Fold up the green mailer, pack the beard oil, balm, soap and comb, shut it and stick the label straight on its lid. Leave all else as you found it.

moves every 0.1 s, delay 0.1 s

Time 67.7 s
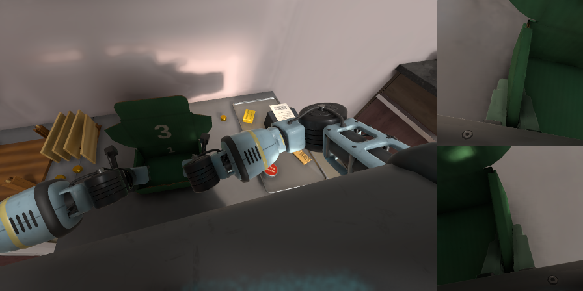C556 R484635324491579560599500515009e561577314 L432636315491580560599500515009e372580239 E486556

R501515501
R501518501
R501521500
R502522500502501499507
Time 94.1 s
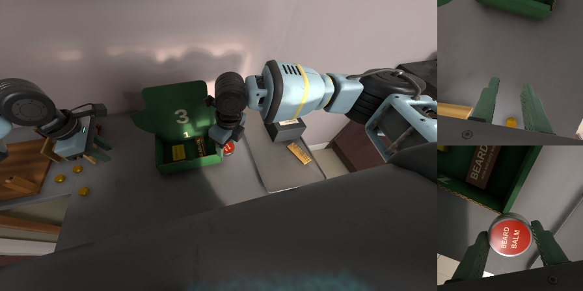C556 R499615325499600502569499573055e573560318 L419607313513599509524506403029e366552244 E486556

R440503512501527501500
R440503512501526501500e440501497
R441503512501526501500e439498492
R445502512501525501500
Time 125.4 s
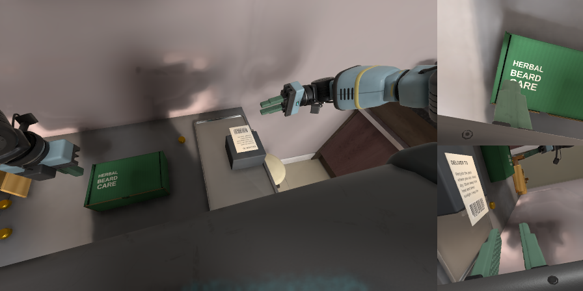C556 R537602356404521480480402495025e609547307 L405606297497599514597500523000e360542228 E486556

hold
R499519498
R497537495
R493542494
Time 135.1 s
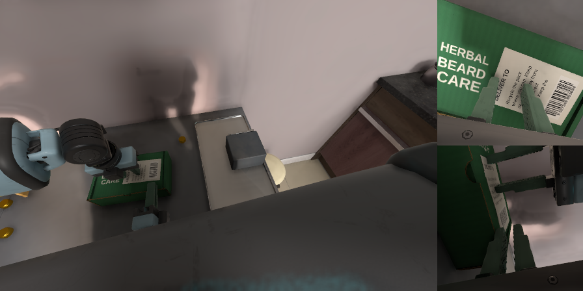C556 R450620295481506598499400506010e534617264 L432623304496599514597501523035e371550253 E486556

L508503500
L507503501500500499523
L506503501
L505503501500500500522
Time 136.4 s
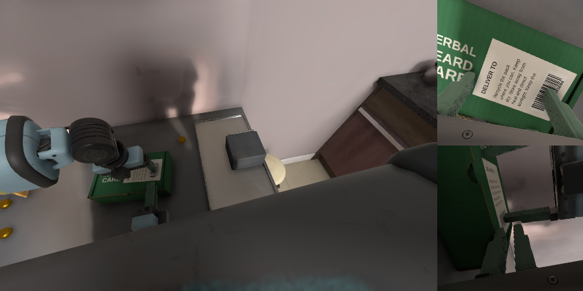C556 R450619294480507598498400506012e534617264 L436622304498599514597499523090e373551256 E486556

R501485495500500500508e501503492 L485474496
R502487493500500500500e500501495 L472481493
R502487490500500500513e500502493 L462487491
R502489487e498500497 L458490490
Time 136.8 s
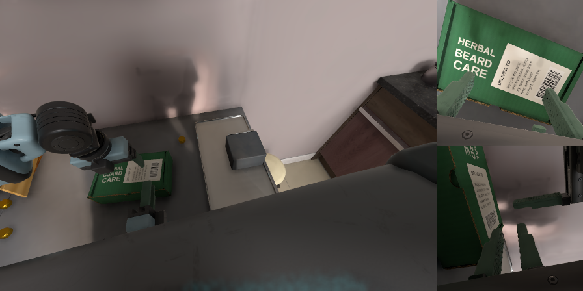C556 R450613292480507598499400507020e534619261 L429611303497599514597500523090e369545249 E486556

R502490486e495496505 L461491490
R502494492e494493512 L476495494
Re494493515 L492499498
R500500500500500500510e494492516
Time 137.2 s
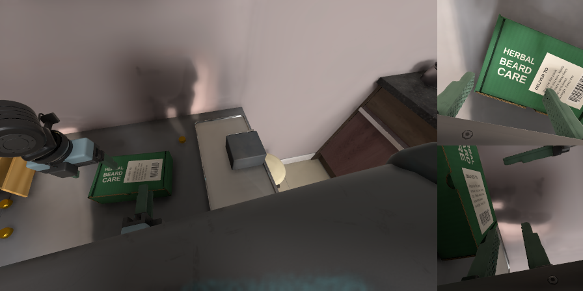C556 R451609287480507598498400507030e532617263 L414608300497599514597500523090e362543236 E486556

R501497496e496496506 L490497498
R502493490e498500496 L472493493
R502494489 L471494492
L486497495
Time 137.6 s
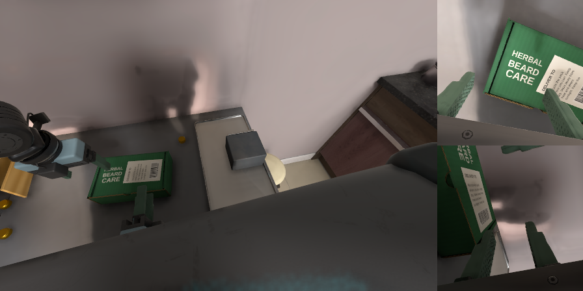C556 R452607285480507598498400507040e530616265 L408606298497599514597500523090e360543230 E486556

R501500500
hold
R500500500500500500510
R508496502e509505498 L498496498
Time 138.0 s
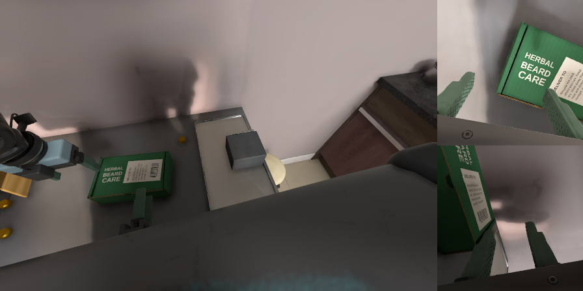C556 R452607284480507598498400507040e530616265 L405605297497599514597500523090e359543227 E486556

R522490506500500500517e523511495 L495488494
R531486509e532514492 L495482492
R534485510500500501510e534514488 L495480492
R533485510e533513485 L494482491500500499500
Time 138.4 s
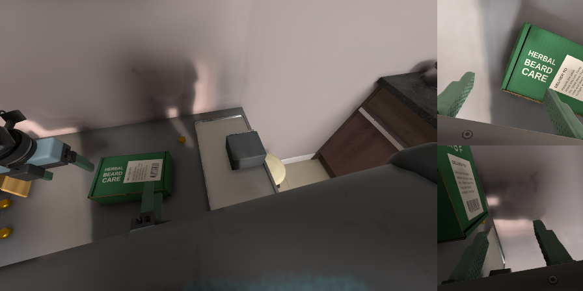C556 R462602287480507598499400507067e542621261 L403600295496599514597500523090e359541223 E486556

R533485510e532512483 L493482491
R524489507e523508487 L495486494
R511495503501501500500e510503494
hold
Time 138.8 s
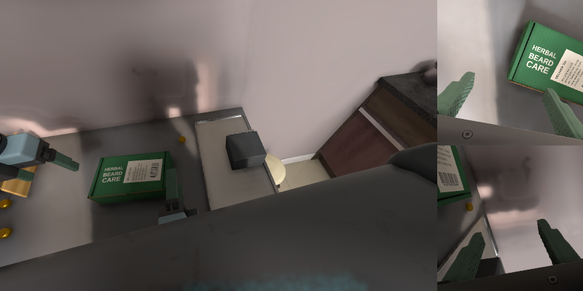C556 R474596290480507598499400507070e552624256 L400593292497599514597500523090e358539219 E486556

hold
hold
R500500500
hold
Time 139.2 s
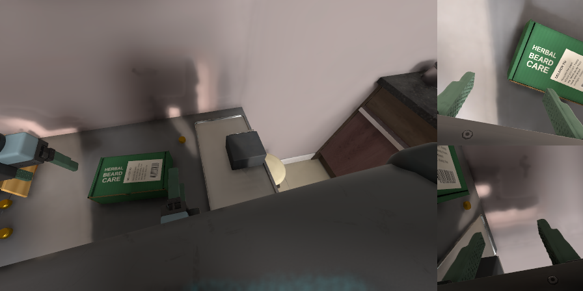C556 R474597290480507598499400507070e552624256 L400593292497599514597500523090e358540220 E486556

hold
hold
hold
hold
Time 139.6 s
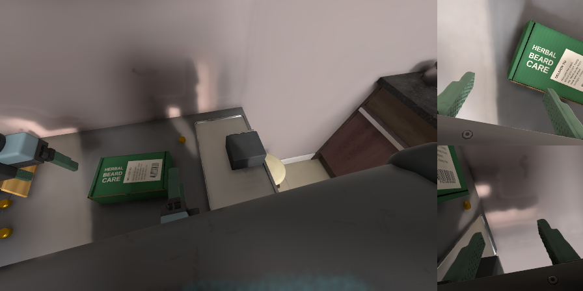C556 R474597290480507598499400507070e552624256 L400593292497599514597500523090e358540220 E486556

hold
hold
hold
hold
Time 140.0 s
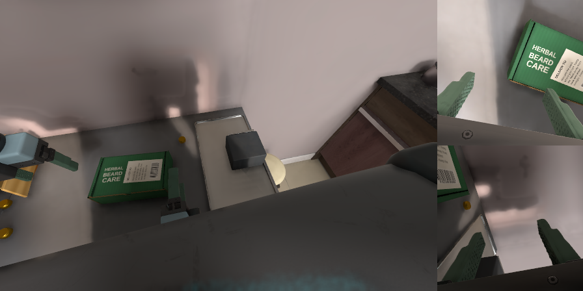C556 R474597290480507598499400507070e552624256 L400593292497599514597500523090e358540220 E486556

done
